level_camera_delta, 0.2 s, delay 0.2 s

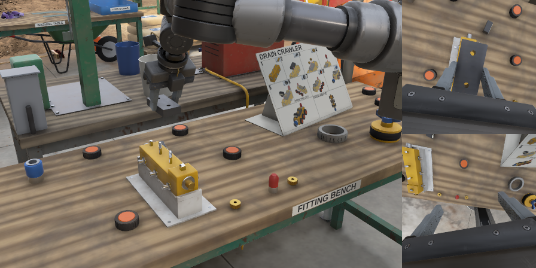R 148 200 1149, 0 100 0, 60 0 80, 110. L -96 366 967, -21 91 37, 87 0 50, 48. Base. Camera 1448, -1 42 91, 100 1 0

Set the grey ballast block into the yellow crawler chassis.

R501500501500500500500 L501506499500500500490 B500500500
